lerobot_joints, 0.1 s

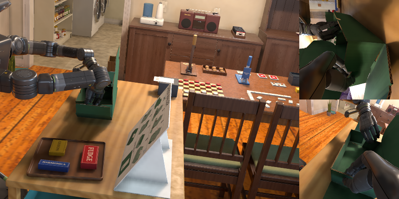R joints 98 -4 -82 39 124 -86 -54, 525 102 67, -29 -2 -96, -21 98 4, 0, tips 16 36 124, 22 49 125, 4 49 126, -13 50 122, -27 49 109. L joints 24 75 -11 114 88 -40 -72, 531 343 62, 75 13 -65, -20 98 -4, 0, tips 16 -39 124, 21 -52 125, 4 -53 125, -12 -45 119, -28 -50 110. Torso joints 181. Base. Camera 1124 -1404 779, -19 91 -38, 96 25 12
{"right_j1.pos": 97.9, "right_j2.pos": -3.6, "right_j3.pos": -81.9, "right_j4.pos": 39.3, "right_j5.pos": 124.4, "right_j6.pos": -86.1, "right_j7.pos": -54.2, "right_grip.pos": 0, "right_thumb_x.pos": 16.4, "right_thumb_y.pos": 35.6, "right_thumb_z.pos": 124.2, "right_index_x.pos": 21.5, "right_index_y.pos": 48.5, "right_index_z.pos": 125.1, "right_middle_x.pos": 4.0, "right_middle_y.pos": 49.5, "right_middle_z.pos": 125.6, "right_ring_x.pos": -12.7, "right_ring_y.pos": 49.7, "right_ring_z.pos": 121.8, "right_little_x.pos": -27.1, "right_little_y.pos": 49.3, "right_little_z.pos": 108.7, "left_j1.pos": 23.9, "left_j2.pos": 74.9, "left_j3.pos": -10.9, "left_j4.pos": 114.4, "left_j5.pos": 87.9, "left_j6.pos": -39.9, "left_j7.pos": -71.9, "left_grip.pos": 0, "left_thumb_x.pos": 16.2, "left_thumb_y.pos": -39.1, "left_thumb_z.pos": 124.2, "left_index_x.pos": 20.5, "left_index_y.pos": -52.4, "left_index_z.pos": 125.5, "left_middle_x.pos": 4.0, "left_middle_y.pos": -52.6, "left_middle_z.pos": 124.6, "left_ring_x.pos": -11.8, "left_ring_y.pos": -45.0, "left_ring_z.pos": 119.2, "left_little_x.pos": -27.6, "left_little_y.pos": -49.9, "left_little_z.pos": 109.6, "t1.pos": 181.4, "forward.pos": 0.0, "left.pos": 0.0, "turn_left.pos": 0.0}

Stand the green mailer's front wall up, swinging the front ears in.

{"right_j1.pos": 97.7, "right_j2.pos": -5.3, "right_j3.pos": -82.8, "right_j4.pos": 35.8, "right_j5.pos": 123.7, "right_j6.pos": -85.7, "right_j7.pos": -57.0, "right_grip.pos": 0, "right_thumb_x.pos": 15.4, "right_thumb_y.pos": 46.6, "right_thumb_z.pos": 120.2, "right_index_x.pos": 21.1, "right_index_y.pos": 45.4, "right_index_z.pos": 124.3, "right_middle_x.pos": 4.2, "right_middle_y.pos": 46.1, "right_middle_z.pos": 123.6, "right_ring_x.pos": -11.9, "right_ring_y.pos": 45.6, "right_ring_z.pos": 119.7, "right_little_x.pos": -27.0, "right_little_y.pos": 49.2, "right_little_z.pos": 108.7, "left_j1.pos": 24.3, "left_j2.pos": 74.0, "left_j3.pos": -12.1, "left_j4.pos": 113.1, "left_j5.pos": 88.4, "left_j6.pos": -41.3, "left_j7.pos": -72.3, "left_grip.pos": 0, "left_thumb_x.pos": 16.2, "left_thumb_y.pos": -54.8, "left_thumb_z.pos": 118.3, "left_index_x.pos": 19.9, "left_index_y.pos": -43.0, "left_index_z.pos": 121.6, "left_middle_x.pos": 4.6, "left_middle_y.pos": -49.8, "left_middle_z.pos": 123.9, "left_ring_x.pos": -12.8, "left_ring_y.pos": -47.0, "left_ring_z.pos": 121.2, "left_little_x.pos": -27.5, "left_little_y.pos": -49.8, "left_little_z.pos": 109.6, "t1.pos": 181.2, "forward.pos": 0.1, "left.pos": -0.1, "turn_left.pos": 0.0}
